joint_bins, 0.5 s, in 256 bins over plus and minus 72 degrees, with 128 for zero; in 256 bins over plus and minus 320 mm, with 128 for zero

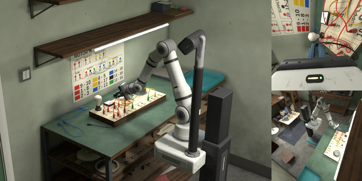R joints 7 21 129 -21 -30 95, 640 -26 189, 84 8 -53, -51 -18 -84, 12. Torso joints 522. Base. Camera -1008 1899 1337, 56 -73 -40, -79 -61 1

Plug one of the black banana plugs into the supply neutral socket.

146 124 120 41 139 117 0 128 128 128 128
